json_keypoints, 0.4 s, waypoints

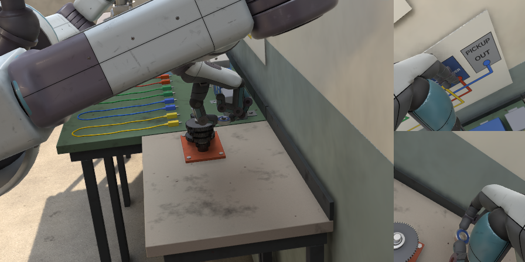R 542 139 110, 5 4 -100, 100 -5 5, 12, tips 24 35 133, 26 79 136, 9 55 79. L 625 533 335, 0 0 -100, -100 0 0, 119, tips 21 13 152, 30 -130 154, 6 -130 154. Camera 343 -939 563, 12 91 -39, 98 -16 -9
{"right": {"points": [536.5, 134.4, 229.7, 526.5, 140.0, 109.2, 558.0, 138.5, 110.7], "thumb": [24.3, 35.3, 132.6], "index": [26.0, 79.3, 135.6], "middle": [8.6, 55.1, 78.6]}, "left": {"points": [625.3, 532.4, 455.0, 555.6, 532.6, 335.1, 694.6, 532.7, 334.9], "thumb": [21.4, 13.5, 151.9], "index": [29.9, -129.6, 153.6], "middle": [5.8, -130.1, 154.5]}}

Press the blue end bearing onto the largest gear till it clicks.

{"right": {"points": [504.9, 217.4, 229.7, 500.6, 223.1, 109.5, 520.6, 222.2, 110.4], "thumb": [25.4, 46.7, 128.8], "index": [28.0, 66.2, 129.4], "middle": [8.6, 55.2, 78.5]}, "left": {"points": [625.0, 532.8, 454.8, 555.5, 532.8, 334.8, 694.5, 532.8, 334.8]}}
